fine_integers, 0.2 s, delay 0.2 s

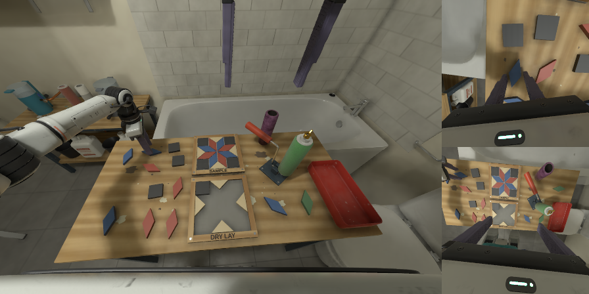R 432 -84 430, 0 0 -100, 0 -100 0, 128. L 583 331 41, 0 0 -100, -93 -36 0, 46. Base. Head 0 50. Camera 147 0 563, 64 0 -77, 0 -100 0
43217,-8393,42966,31413,-1,-5,12800,58276,33130,4068,25860,-17819,-57,4566,0,0,0,-16,8721

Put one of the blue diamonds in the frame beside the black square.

43237,-8379,42959,31414,-2,-7,12800,58283,33135,2706,25861,-17823,-62,4566,0,-1,0,-7,8699
